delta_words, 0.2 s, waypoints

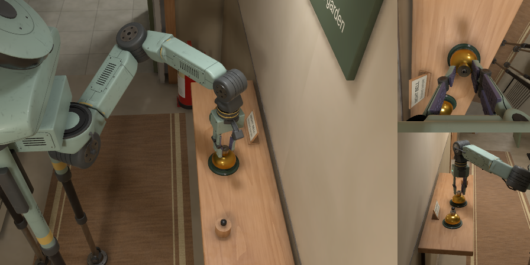R 88 969 832, 0 100 0, -93 0 -36, 34. Camera 1049, 1 74 68, 100 -1 0

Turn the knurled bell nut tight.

R right 0 ccw 27
